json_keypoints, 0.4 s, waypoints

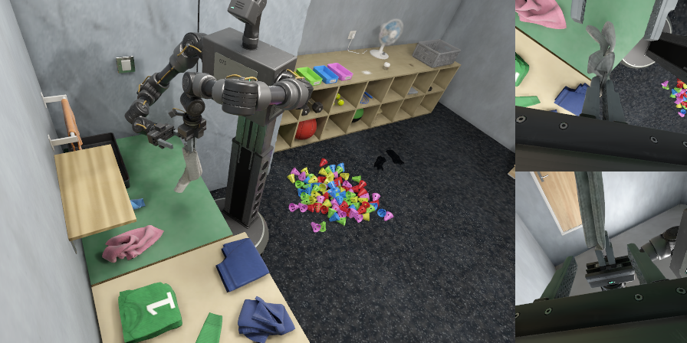R 390 -67 1171, 0 98 18, -100 0 0, 72. L 390 13 1187, 0 0 -100, -100 0 0, 6. Base. Camera 1132 701 2058, -65 -33 -69, -57 81 15
{"right": {"points": [390.2, -185.4, 1150.2, 435.9, -67.2, 1171.4, 343.8, -67.4, 1171.4]}, "left": {"points": [389.6, 12.5, 1307.0, 376.6, 12.8, 1187.0, 402.7, 12.7, 1187.0]}, "base": [0.0, 0.0, 0.000]}

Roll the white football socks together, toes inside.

{"right": {"points": [389.1, -149.0, 1148.6, 435.0, -31.2, 1171.4, 342.9, -31.3, 1171.5]}, "left": {"points": [389.4, 12.2, 1306.9, 376.0, 12.4, 1186.9, 402.8, 12.4, 1186.9]}, "base": [0.0, 0.0, 0.001]}
